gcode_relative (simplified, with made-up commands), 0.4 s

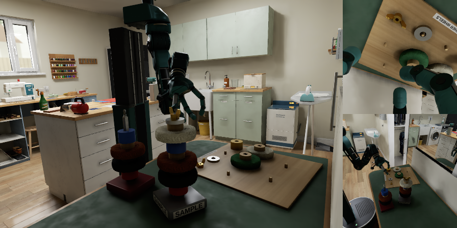R 354 -322 194, 46 -13 -88, 37 93 6, 49, tips 0 -62 153, 7 4 153, -24 14 152. Base. Camera 585 -1089 352, -38 91 -18, 92 38 -5

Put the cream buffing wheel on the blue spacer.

G91 G1 X76.0 Y53.8 Z-21.5 A-0.3 B0.2 C-4.4 S48.9
